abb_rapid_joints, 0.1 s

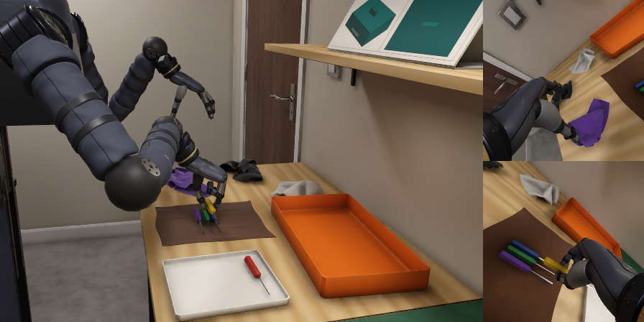R joints 38 35 -75 122 9 -87 75, 423 -77 76, 0 0 -100, 100 5 0, 5, tips 16 32 124, 16 60 125, 7 45 63, -10 43 56, -22 42 51. L joints 12 31 -2 142 29 -110 27, 413 252 239, 0 0 -100, -100 0 0, 96, tips 15 12 123, 21 -106 124, 4 -106 125, -13 -107 122, -28 -104 102. Torso joints 773. Base. Camera 264 -1173 520, 20 94 -28, 98 -20 2
T_ROB_R: MoveAbsJ [37.5,34.8,-75.3,122.0,9.1,-86.6,75.4], vmax, fine, tool0;
T_ROB_R: g_MoveTo 5.1;
T_ROB_R: Set_thumb [15.8,32.3,124.1];
T_ROB_R: Set_index [15.6,59.6,125.4];
T_ROB_R: Set_middle [6.6,45.2,62.9];
T_ROB_R: Set_ring [-10.4,42.8,55.8];
T_ROB_R: Set_little [-21.8,41.6,51.0];
T_ROB_L: MoveAbsJ [12.1,31.0,-2.4,142.3,28.6,-110.2,27.2], vmax, fine, tool0;
T_ROB_L: g_MoveTo 96.0;
T_ROB_L: Set_thumb [15.0,12.0,123.1];
T_ROB_L: Set_index [21.1,-105.7,124.2];
T_ROB_L: Set_middle [4.0,-106.2,125.3];
T_ROB_L: Set_ring [-12.6,-106.9,121.5];
T_ROB_L: Set_little [-28.2,-104.4,102.2];
Set_torso [773.0];
Set_base [0.0,0.0,0.0];

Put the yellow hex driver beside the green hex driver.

T_ROB_R: MoveAbsJ [37.8,28.9,-76.5,119.9,7.4,-90.5,76.6], vmax, fine, tool0;
T_ROB_R: g_MoveTo 0.0;
T_ROB_R: Set_thumb [17.0,43.4,121.0];
T_ROB_R: Set_index [16.7,50.5,122.7];
T_ROB_R: Set_middle [6.5,45.2,62.9];
T_ROB_R: Set_ring [-10.6,43.1,55.6];
T_ROB_R: Set_little [-21.4,41.5,50.9];
T_ROB_L: MoveAbsJ [12.1,31.0,-2.4,142.3,28.6,-110.3,27.2], vmax, fine, tool0;
